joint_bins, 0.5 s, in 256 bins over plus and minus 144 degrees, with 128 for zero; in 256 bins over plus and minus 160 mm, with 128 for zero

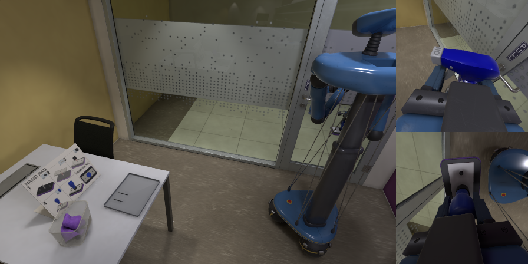R joints 6 -26 131 0 -91 84, 326 -241 205, 24 -2 -97, -97 -1 -24, 46. L joints -55 17 113 -74 -109 53, 473 10 465, 70 58 -41, 64 -77 0, 62. Torso joints 801. Base. Camera -1363 998 1281, 83 0 -56, 0 -100 0

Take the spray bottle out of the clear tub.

128 128 128 128 128 128 97 128 128 128 128 128 128 163 128 129 121 127
